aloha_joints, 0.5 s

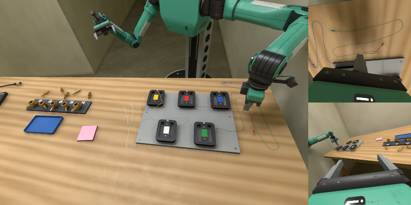R joints 25 27 8 114 -86 79 -27, 574 -229 185, 39 91 -16, 90 -41 -14, 110. L joints 85 86 -83 88 -90 91 -68, 496 650 59, 1 -1 -100, 94 34 0, 0. Torso joints 499. Camera 1005 724 586, -40 -55 -74, -71 70 -13
[1.479, 1.494, -1.445, 1.537, -1.572, 1.595, -1.181, 0.00, 0.443, 0.466, 0.147, 1.988, -1.506, 1.384, -0.463, 1.00, 0.499]

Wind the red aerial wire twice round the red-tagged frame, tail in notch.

[1.449, 1.661, -1.428, 1.886, -1.558, 1.586, -0.664, 0.01, 0.442, 0.466, 0.146, 1.991, -1.507, 1.383, -0.462, 1.00, 0.499]
